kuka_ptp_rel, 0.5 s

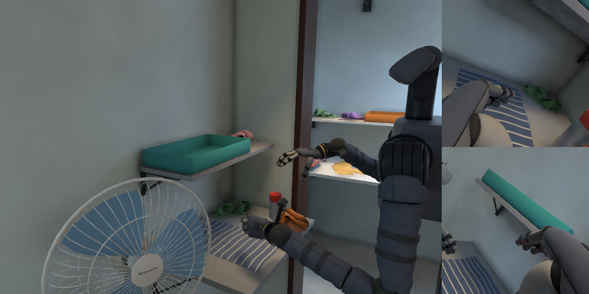R joints 17 48 -21 140 39 -50 21, 466 -112 1050, 46 37 -81, 64 50 58, 96, tips 15 -12 123, 21 106 124, 4 106 125, -13 107 122, -28 104 102. L joints -4 13 -5 111 61 -42 26, 505 83 902, 18 -91 -36, -98 -17 -8, 96, tips 15 12 123, 21 -106 124, 4 -106 125, -13 -107 122, -28 -104 102. Torso joints 713. Base. Camera 50 1109 1419, 52 -83 -21, -85 -53 0

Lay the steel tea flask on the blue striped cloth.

R: PTP_REL {A1 6.11, A2 7.43, A3 0.58, A4 -4.85, A5 13.36, A6 -5.19, A7 -3.06}
L: PTP_REL {A1 4.19, A2 -1.93, A3 -16.01, A4 -16.80, A5 29.93, A6 20.41, A7 -21.48}
SET_torso({t1 1.4})
